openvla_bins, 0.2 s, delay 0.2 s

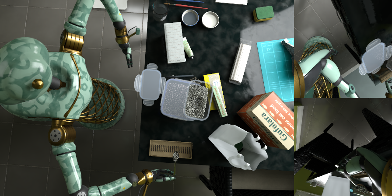R 116 359 1012, 99 11 -5, 7 -15 99, 0, tips 12 32 104, 17 42 105, 2 42 105. L -82 -161 1093, 19 98 -8, 1 -8 -100, 81, tips 13 31 89, 18 -110 90, 3 -111 91. Camera 1083, -1 -11 -99

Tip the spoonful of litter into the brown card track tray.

128 128 128 128 128 128 0 128 128 128 128 128 128 128 128 128 128 128 128 128 128 128 255 128 128 128 128 128 128 128 128 128
